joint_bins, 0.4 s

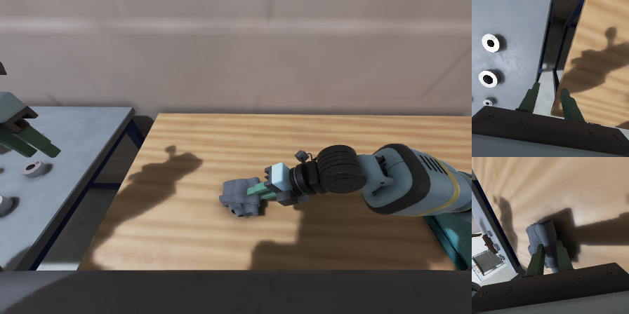R joints 94 51 -78 132 74 -51 -94, 394 -55 855, 10 68 -73, -11 -72 -69, 22. L joints 130 77 -79 114 100 -107 37, 422 414 1004, 1 0 -100, -1 -100 0, 42. Torso joints 361. Base. Head 0 52. Camera 206 0 1255, 62 0 -78, 0 -100 0

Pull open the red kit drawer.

130 128 128 128 130 126 129 82 128 128 128 128 128 128 128 97 128 128 128 128 128 128
